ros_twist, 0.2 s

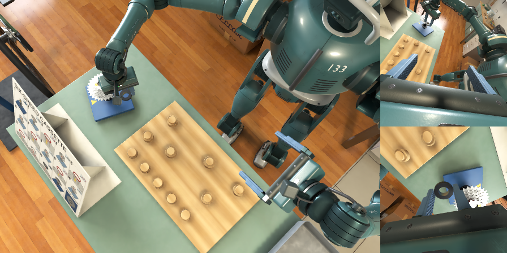R 452 -440 179, -1 1 -100, 84 -53 -1, 41. L 443 33 449, -26 -81 -53, -95 11 30, 110. Base. Camera 665 -16 1084, -27 -18 -95, -61 80 2

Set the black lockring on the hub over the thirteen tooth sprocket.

right_twist: {linear: {x: 0.023, y: -0.223, z: 0.003}, angular: {x: -0.04, y: 0.01, z: 0.29}}
right_gripper: {position: 0.029}
left_twist: {linear: {x: 0.000, y: 0.000, z: 0.000}, angular: {x: 0.00, y: 0.00, z: 0.00}}
left_gripper: {position: 0.110}
cmd_vel: {linear: {x: 0.000, y: 0.000}, angular: {z: 0.00}}
